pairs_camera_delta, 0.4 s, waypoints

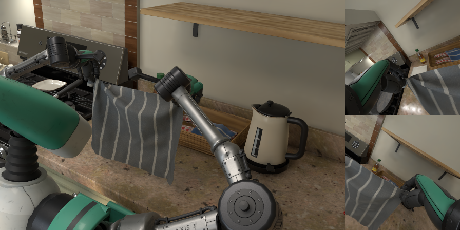R 18 -31 1021, -3 61 80, 37 -73 57, 0, tips 15 49 121, 21 57 126, 4 56 125, -13 51 122, -28 53 109. L -251 -114 1167, 9 66 75, -15 75 -64, 0, tips 14 -47 121, 22 -58 125, 4 -55 123, -13 -53 122, -27 -55 110. Base. Camera 1638, 4 -91 -42

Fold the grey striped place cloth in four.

R: position x=+0 y=+6 z=+1 rotation rx=-0.2 ry=+0.2 rz=+0.0 thumb thumb_x=+4 thumb_y=+20 thumb_z=-11 index index_x=-1 index_y=-17 index_z=-7 middle middle_x=+1 middle_y=-8 middle_z=-3 ring ring_x=+0 ring_y=+1 ring_z=+0 little little_x=+0 little_y=+1 little_z=+0 | L: position x=+0 y=+5 z=+3 rotation rx=-0.6 ry=-4.0 rz=-1.2 thumb thumb_x=+3 thumb_y=-11 thumb_z=-5 index index_x=-1 index_y=+10 index_z=-4 middle middle_x=+0 middle_y=+1 middle_z=+0 ring ring_x=+0 ring_y=-1 ring_z=+0 little little_x=+0 little_y=-1 little_z=+0 | base forward=+0 left=+0 turn_left=+0.0
